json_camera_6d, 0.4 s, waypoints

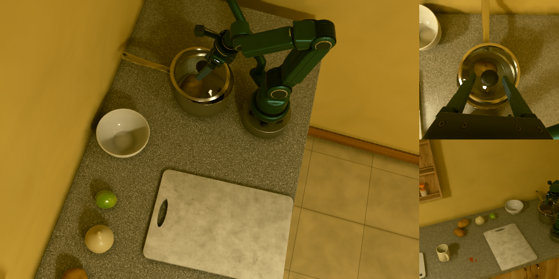R -16 -208 1516, -40 25 88, 37 -84 40, 62. Camera 1422, 10 -43 -90
{"arm": {"position": [-0.016, -0.208, 1.516], "rotation": [-0.841, -0.484, -0.239, 0.367, -0.838, 0.404], "gripper": 0.062}}

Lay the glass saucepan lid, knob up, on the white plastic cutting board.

{"arm": {"position": [-0.019, -0.207, 1.523], "rotation": [-0.841, -0.485, -0.241, 0.367, -0.838, 0.405], "gripper": 0.062}}
